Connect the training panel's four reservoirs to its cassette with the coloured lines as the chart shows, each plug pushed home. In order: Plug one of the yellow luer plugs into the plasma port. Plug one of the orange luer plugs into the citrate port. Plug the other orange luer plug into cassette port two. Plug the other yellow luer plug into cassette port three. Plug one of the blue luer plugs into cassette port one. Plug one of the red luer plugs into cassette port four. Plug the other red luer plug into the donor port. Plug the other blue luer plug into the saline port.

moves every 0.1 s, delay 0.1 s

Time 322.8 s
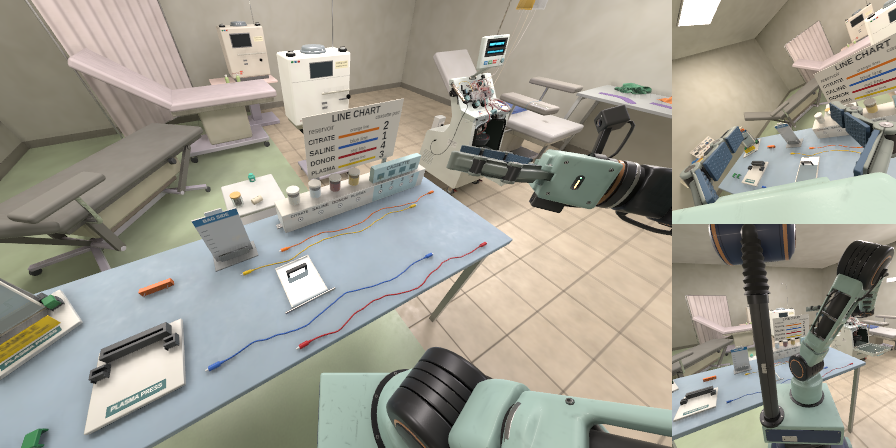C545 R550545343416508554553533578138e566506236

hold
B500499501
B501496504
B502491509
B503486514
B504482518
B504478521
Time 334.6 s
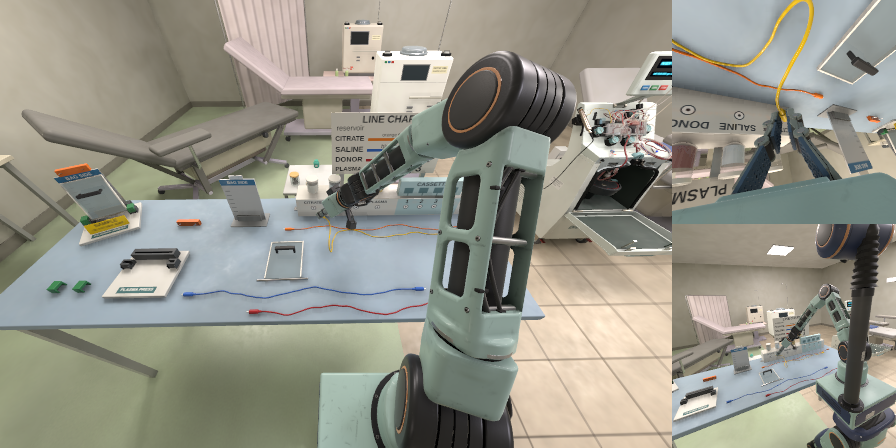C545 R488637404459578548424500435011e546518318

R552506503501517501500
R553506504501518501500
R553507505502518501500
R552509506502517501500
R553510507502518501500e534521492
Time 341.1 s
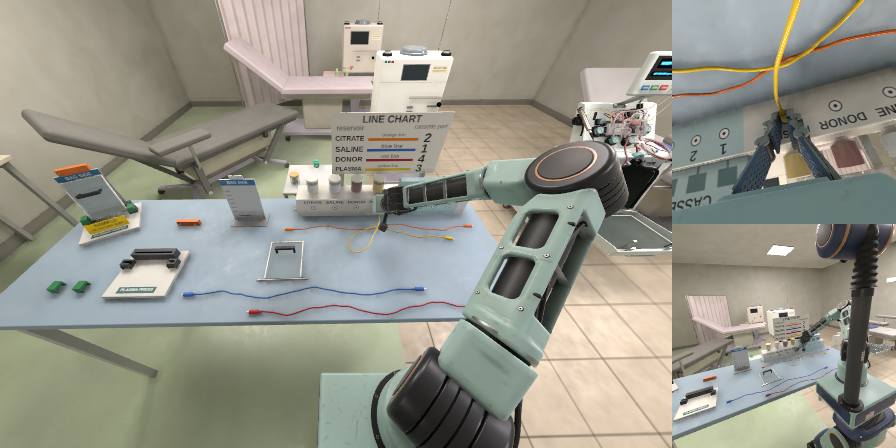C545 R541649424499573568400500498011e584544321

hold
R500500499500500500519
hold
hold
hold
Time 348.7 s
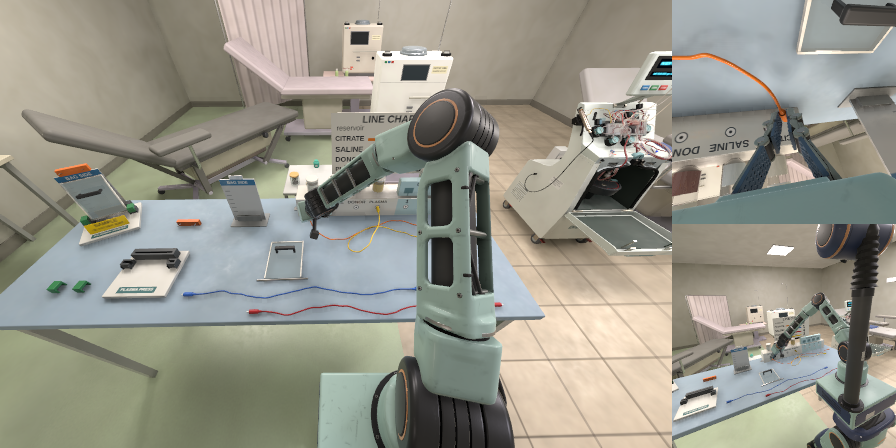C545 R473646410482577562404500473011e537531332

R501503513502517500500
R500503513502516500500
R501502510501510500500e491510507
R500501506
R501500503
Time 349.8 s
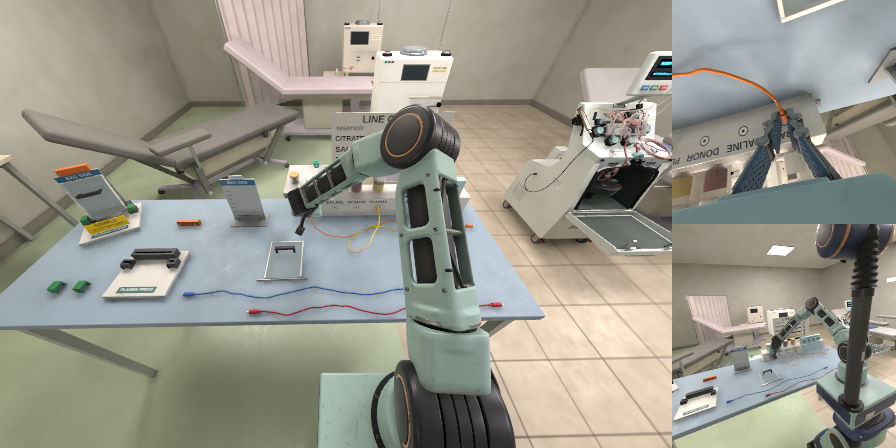C545 R474648417499575566400500499011e530537336

R501502506
R501502506
R501502505501500500500
R501500506
R500499507501500500500
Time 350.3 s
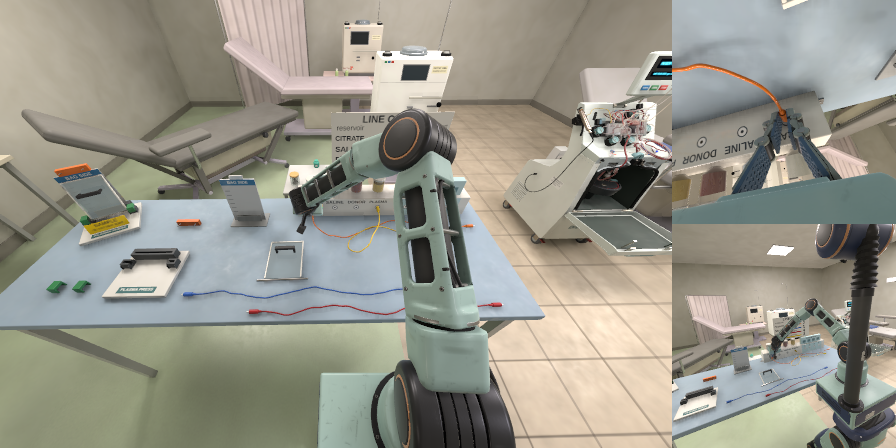C545 R474649420499574567400500499011e530538337

R501498509502501500500
R501498511
R501497513503500500500
R502497516
R502496519504500500500
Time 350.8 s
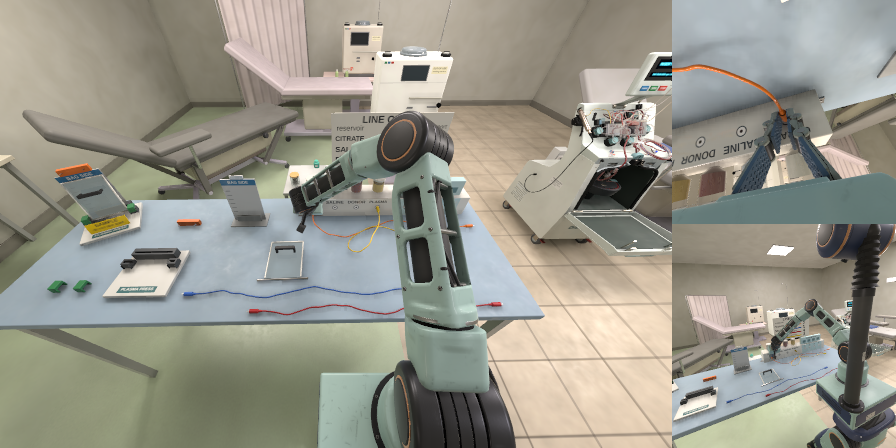C545 R474649422500575567400500499011e529539338

R503496521
R503496521
R502496520
R502497515504500500500
R501498506503500500500
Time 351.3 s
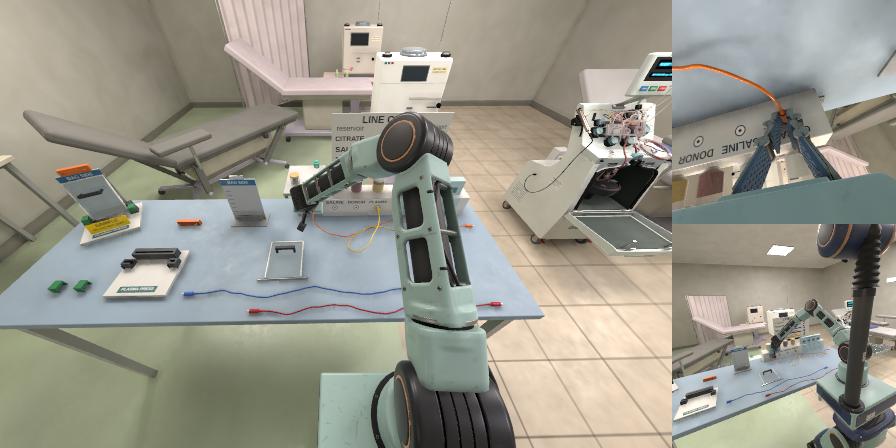C545 R474649423499575566400500499011e529539338

R500499501501500500500
R500500497
R500500496
hold
hold
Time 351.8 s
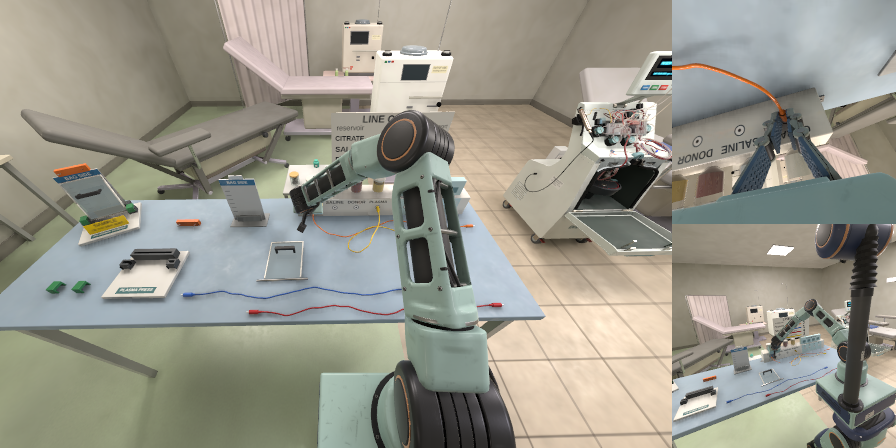C545 R474649422499574567400500499011e529539337

R500499499500500500500
hold
hold
hold
R500500500
hold
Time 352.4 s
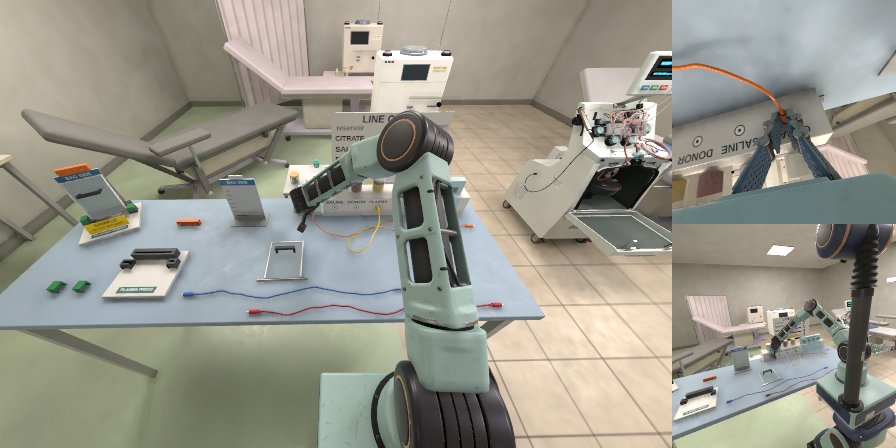C545 R474649422499574567400500499011e529539337

hold
hold
R500500500500500500519
hold
hold
hold
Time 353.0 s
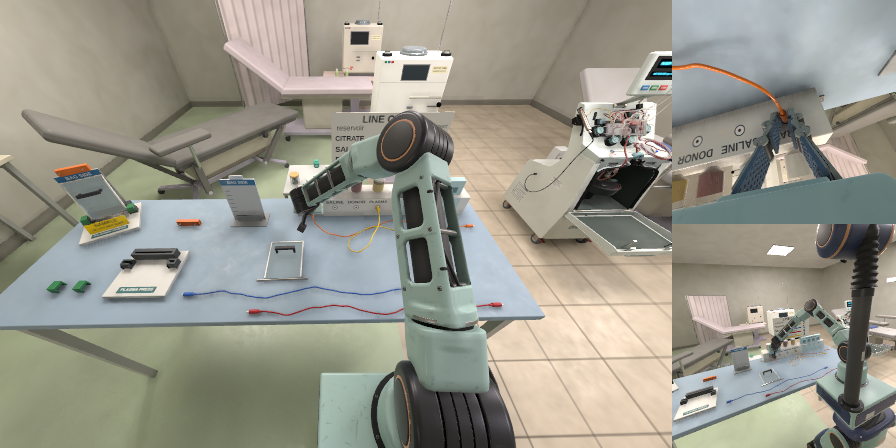C545 R474649422499574567400500499024e529539337

hold
hold
R501497497
R505489487499502500500
R512482479499505500500
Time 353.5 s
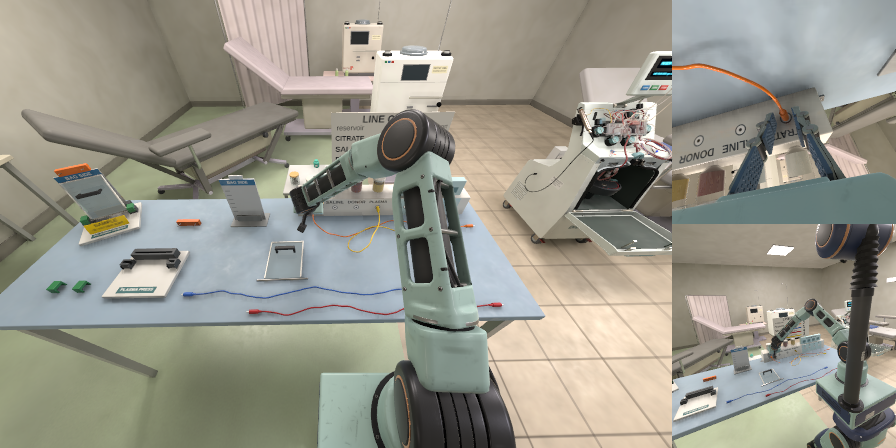C545 R475648421499574567400500499030e529538337

R528481482499509500500
R544484489499513500500
R553488494500515500500e516484487
R553491496500515500500e516489489
R554492498500515500500e515490490
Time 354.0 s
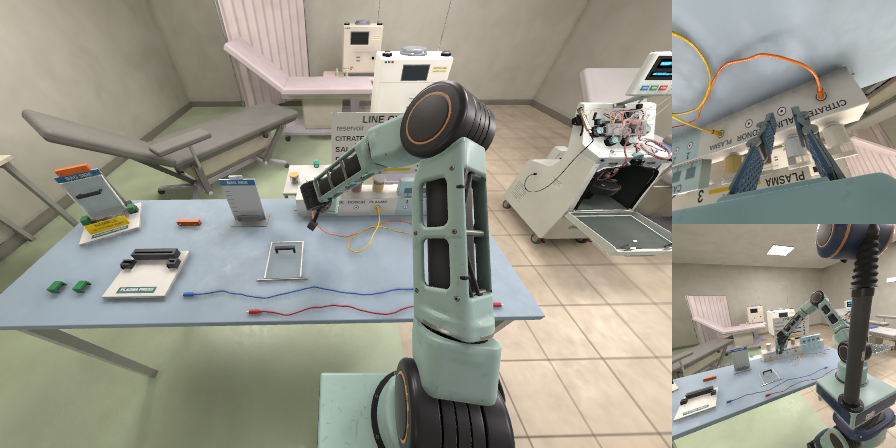C545 R498639414515574565403499522030e537526327

R554493499500515499500e513492491
R554493501500515499500
R554495500499515500500
R554495500500515500500
R554496500500515500500
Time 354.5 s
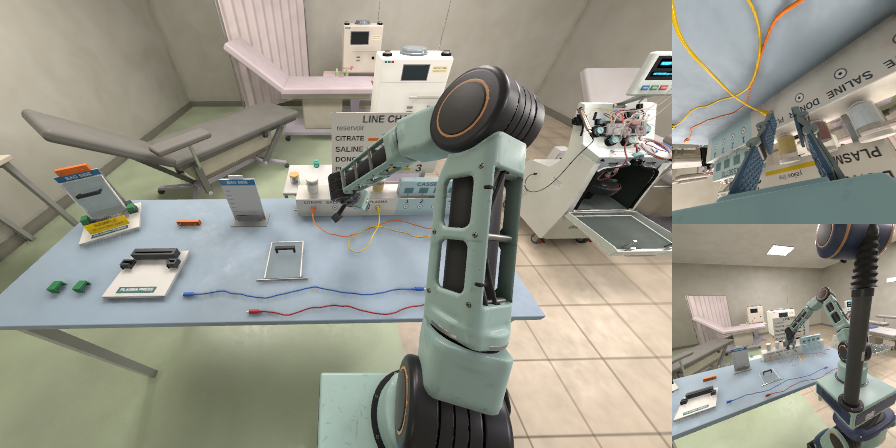C545 R528635414532574558413500549030e544522323

R553497501500515500500e514501498
R555498501500515499500e515503499
R554500500500515499500e514504500
R554501500500515500500
R554503500500515500500
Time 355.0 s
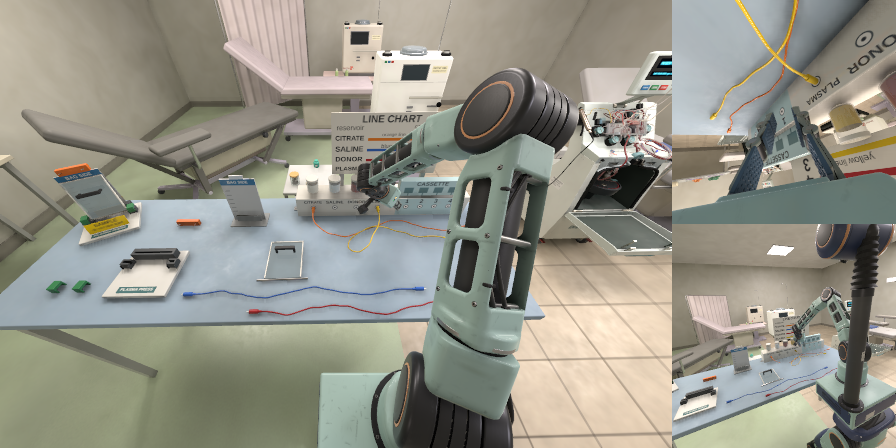C545 R557634414548574547430500572030e552523322

R554504500500515499500
R553504500501514499500
R553506500501514500500
R554507499500515500500
R553508500500515500500
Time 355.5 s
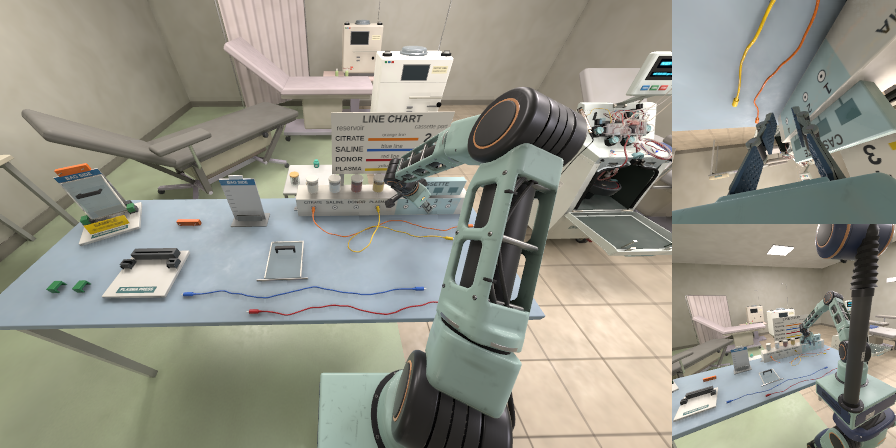C545 R584637414558574534450500587030e558528324

R554508500500515499500
R554509500500514499500
R552510500501514500500e519525509
R551512499501514500500e519528510
R546515500500513499500e515531511
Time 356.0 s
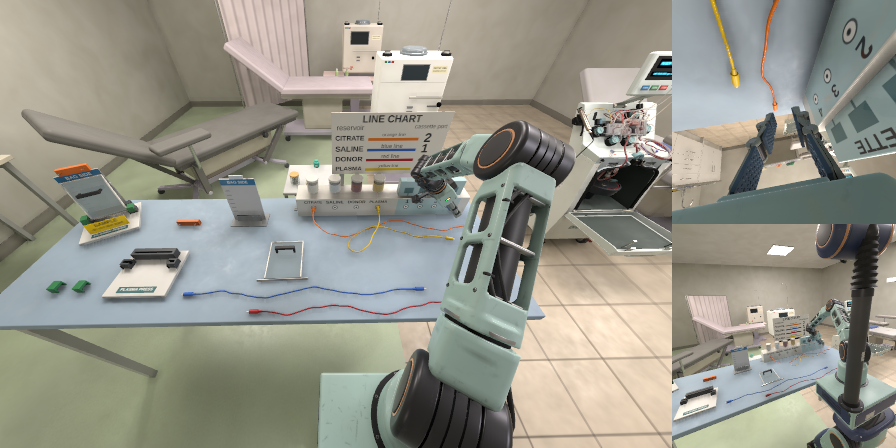C545 R613642414565574516477500597030e567539329

R540517500500512499500
R529520500501509499500
R518520500501505499500
R507512501
R501504501
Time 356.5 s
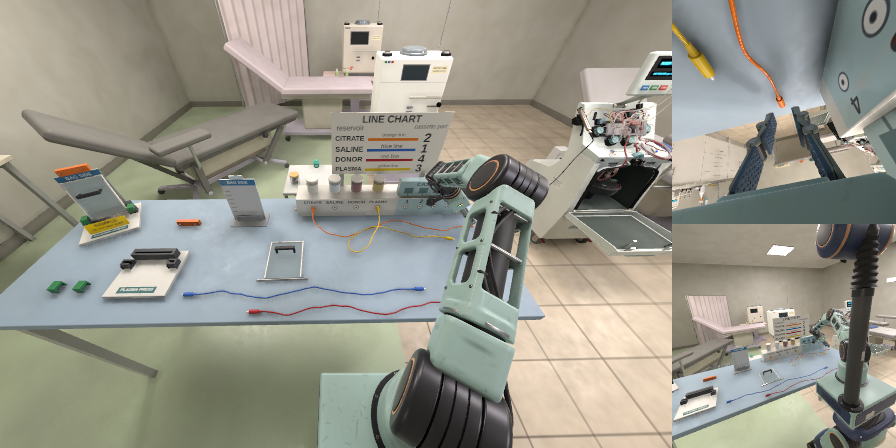C545 R630653414567574504494500600030e573557335

hold
hold
R501509499500500500492
R503519498
R504520499
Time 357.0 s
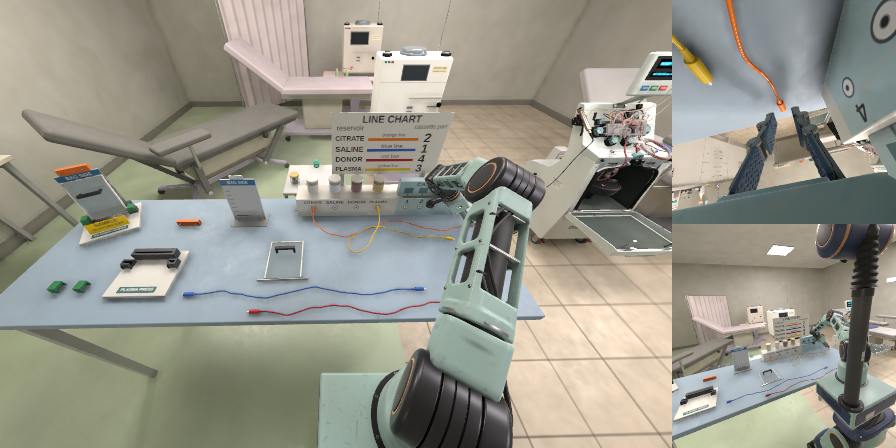C545 R630657414568574505493500600021e573559336

R504514500
R502508500
R501503500
hold
R501503500500500501478
hold
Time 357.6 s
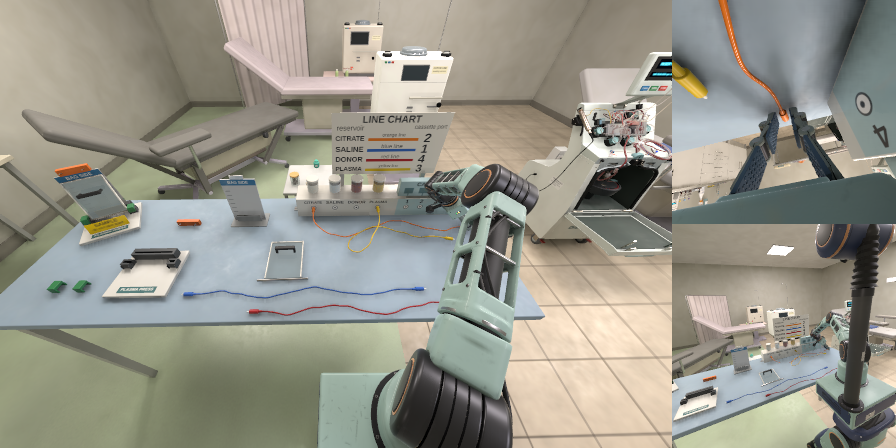C545 R631660414568573505493500600022e574562337

hold
hold
hold
hold
hold
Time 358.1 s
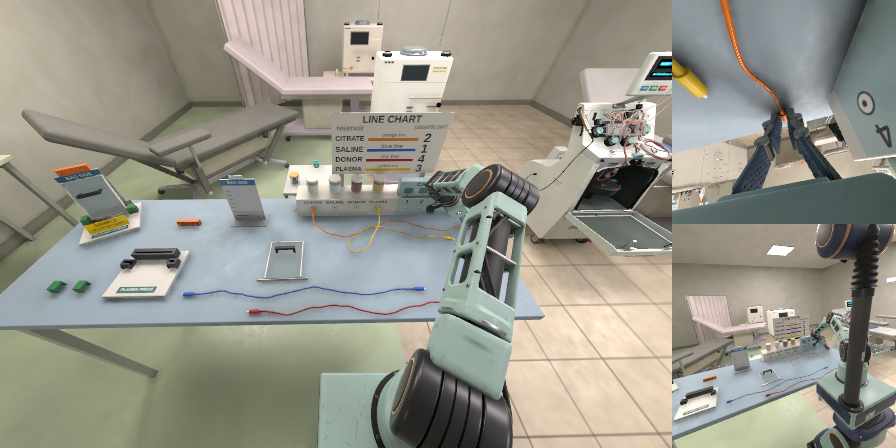C545 R631660414567574504494500600011e574562337

hold
R499493500500497500500
R497483500500493501500
R493478499500488502500
R487482499500484502500
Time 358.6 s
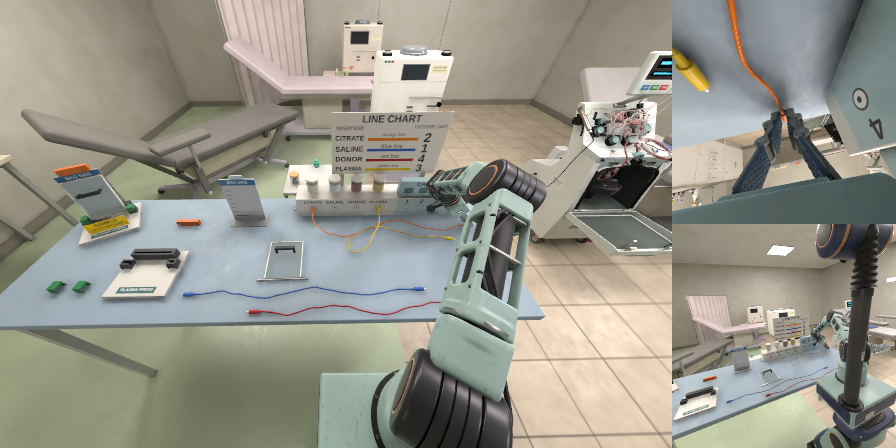C545 R631657414567574508488500599011e574557335

R483489499499483502500
R480491498499483502500
R480493498499483502500
R480494498499482502500
R479495498499483502500
